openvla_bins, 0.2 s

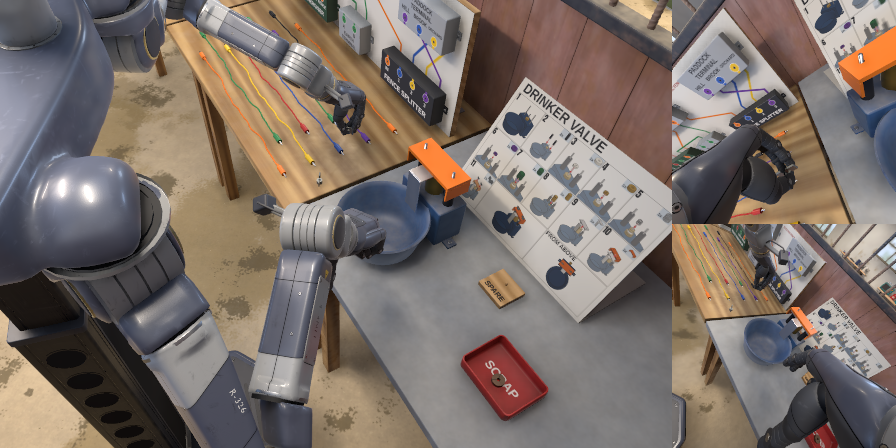R 19 57 913, 0 63 78, 52 -66 54, 96, tips 16 -12 123, 24 105 124, 6 106 126, -10 40 66, -21 40 59. L 28 -217 1245, 1 62 78, -76 51 -41, 5, tips 15 -35 124, 24 -54 126, 6 -56 125, -10 -41 57, -22 -41 51. Base. Camera 978, -1 -63 -78

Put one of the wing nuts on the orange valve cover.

128 128 128 128 128 128 255 128 128 128 128 128 128 128 128 128 128 128 128 128 128 128 143 117 99 128 136 137 0 127 129 128 127 129 128 128 129 128 128 128 128 128 128 128 128 128 128
